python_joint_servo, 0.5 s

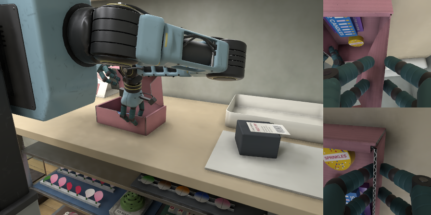R joints 76 43 -96 128 -120 74 89, 372 -63 905, 20 17 -96, -98 1 -20, 0, tips 19 -4 129, 19 9 130, -19 6 130, -19 -6 131. L joints 94 55 -103 98 -47 48 22, 510 98 1017, 7 -74 -66, 100 3 8, 12, tips 19 17 130, 19 -11 129, -19 -18 131, -19 14 129. Torso joints 725. Base. Camera -280 -494 1223, 85 40 -33, 43 -90 1
right.servo_j([1.319, 0.746, -1.671, 2.243, -2.087, 1.296, 1.547])
right.gripper.move(0.000)
right.move_thumb(0.019, -0.004, 0.129)
right.move_index(0.019, 0.009, 0.130)
right.move_middle(-0.019, 0.006, 0.130)
right.move_ring(-0.019, -0.006, 0.131)
left.servo_j([1.640, 0.953, -1.804, 1.703, -0.825, 0.836, 0.385])
left.gripper.move(0.012)
left.move_thumb(0.019, 0.017, 0.130)
left.move_index(0.019, -0.011, 0.129)
left.move_middle(-0.019, -0.018, 0.131)
left.move_ring(-0.019, 0.014, 0.129)
torso.move(0.725)
base.move(0.000, 0.000, 0.000)

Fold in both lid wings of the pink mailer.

right.servo_j([1.322, 0.741, -1.673, 2.243, -2.090, 1.299, 1.539])
right.move_thumb(0.018, 0.014, 0.119)
right.move_index(0.019, -0.025, 0.106)
right.move_middle(-0.019, -0.027, 0.105)
right.move_ring(-0.019, 0.034, 0.095)
left.servo_j([1.600, 1.014, -1.764, 1.666, -0.795, 0.931, 0.201])
left.gripper.move(0.046)
left.move_thumb(0.019, 0.031, 0.131)
left.move_index(0.019, -0.030, 0.131)
left.move_middle(-0.019, -0.038, 0.131)
left.move_ring(-0.019, 0.032, 0.131)
